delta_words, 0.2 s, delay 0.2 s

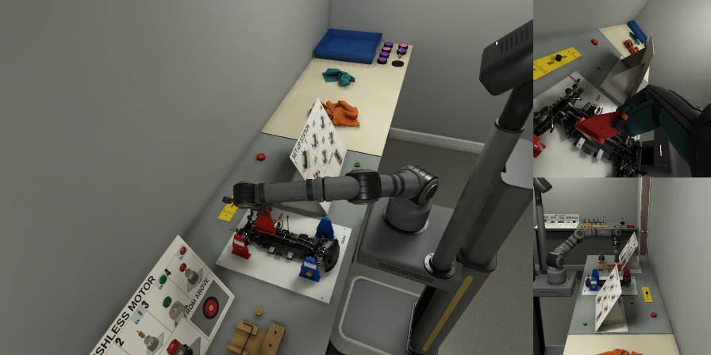R -58 863 757, 1 100 0, 49 0 87, 0, tips 12 32 104, 18 43 105, 4 45 105. Base. Camera 1066, -4 68 73, 100 6 0

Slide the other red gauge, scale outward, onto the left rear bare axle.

R left 9 up 6 away 123 tipaway 1t502516493i499490496m499495498 B500500500
